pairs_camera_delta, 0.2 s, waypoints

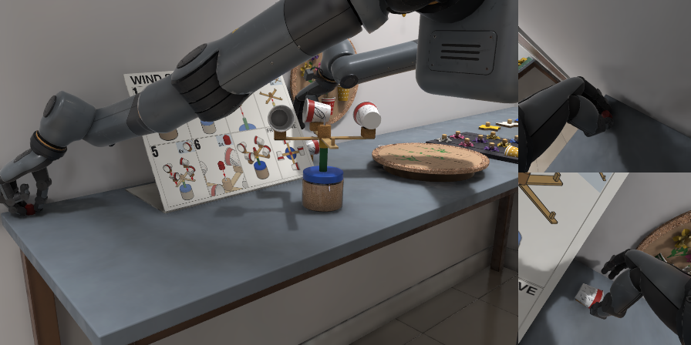R 131 -125 1353, 1 96 29, -50 -25 83, 64, tips 16 6 124, 27 87 124, 6 87 124, -13 40 67. L -458 65 997, -2 89 45, 99 -5 14, 11, tips 17 -33 123, 25 -61 125, 6 -60 124, -13 -41 61. Base. Camera 360, -1 -96 -28

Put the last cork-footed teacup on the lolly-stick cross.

R: position x=-1 y=+10 z=+0 rotation rx=-0.3 ry=-0.2 rz=-0.1 grip=+1 thumb thumb_x=+0 thumb_y=+0 thumb_z=+0 index index_x=+0 index_y=+0 index_z=+0 middle middle_x=+0 middle_y=+0 middle_z=+0 ring ring_x=+0 ring_y=+0 ring_z=+0 | L: position x=+0 y=-12 z=-4 grip=-11 thumb thumb_x=+1 thumb_y=-3 thumb_z=-1 index index_x=+0 index_y=+3 index_z=-1 middle middle_x=+0 middle_y=+1 middle_z=-1 ring ring_x=+0 ring_y=-1 ring_z=-2 | base forward=+0 left=+0 turn_left=+0.0
